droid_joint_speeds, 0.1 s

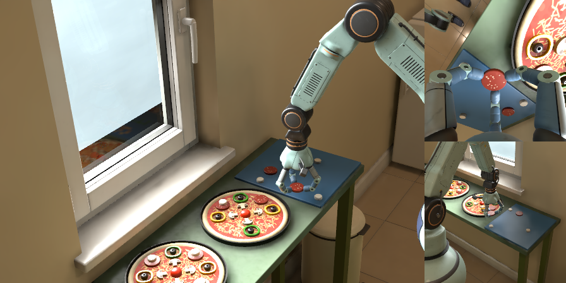R joints 0 35 113 -1 24 -2, 436 -2 52, 0 -1 -100, 100 6 0, 39, tips 0 -31 133, 23 13 132, -23 13 132. Torso joints 284. Base. Camera -81 1436 1097, 42 -76 -50, -89 -46 -5

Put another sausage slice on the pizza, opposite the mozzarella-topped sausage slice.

[-0.36, 0.06, -0.14, -0.06, 0.07, 1.99, 0.83, 0.000, 0.000, 0.000, 0.000, 0.000, 0.000, 0.000, 0.000, 0.000, 0.000, 0.000, 0.000, 0.00]
